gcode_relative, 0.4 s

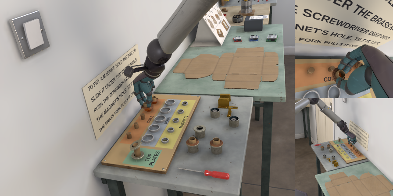R 728 -25 75, -1 0 -100, 87 -49 -1, 17, tips 14 30 124, 24 62 126, 6 61 124, -10 42 57, -22 41 52. Base. Camera 242 772 554, 46 -77 -44, -88 -44 -15

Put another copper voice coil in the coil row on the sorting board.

G91 G1 X7.6 Y-1.4 Z-18.9 A0.0 B-0.3 C-1.8 S2.3
